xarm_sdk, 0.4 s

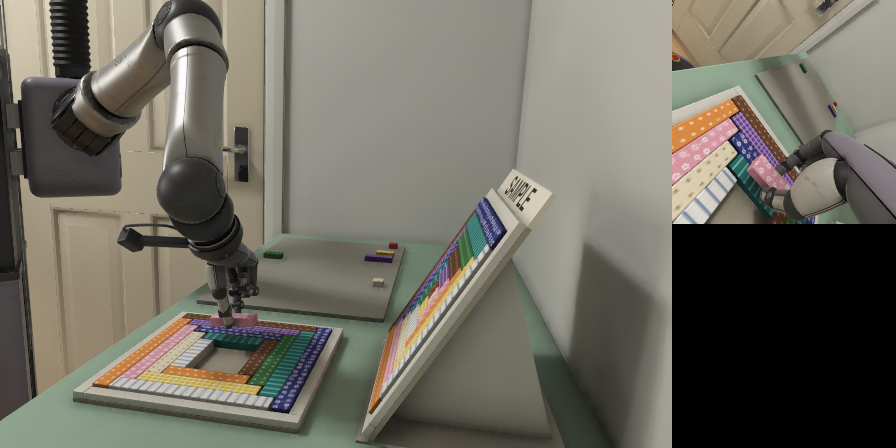R 208 -525 49, 8 -6 -99, 64 77 1, 8, tips 13 25 105, 13 53 106, 6 38 53, -9 36 47. Base. Camera 18 -1165 302, 46 87 -19, 89 -46 3
arm.set_servo_cartesian([207.8, -525.0, 49.0, 179.7, 5.8, 140.3])
arm.set_gripper_position(79)
arm.move_thumb(12.6, 25.0, 104.6)
arm.move_index(12.7, 52.7, 105.6)
arm.move_middle(5.7, 37.5, 52.7)
arm.move_ring(-9.0, 36.1, 46.6)
base.move(0.0, 0.0, 0.0)

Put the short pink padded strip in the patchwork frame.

arm.set_servo_cartesian([178.3, -579.7, 39.4, 180.0, 6.6, 140.7])
arm.set_gripper_position(0)
arm.move_thumb(12.9, 34.1, 102.0)
arm.move_index(13.8, 43.9, 102.6)
arm.move_middle(5.7, 37.6, 52.6)
arm.move_ring(-9.1, 36.2, 46.4)
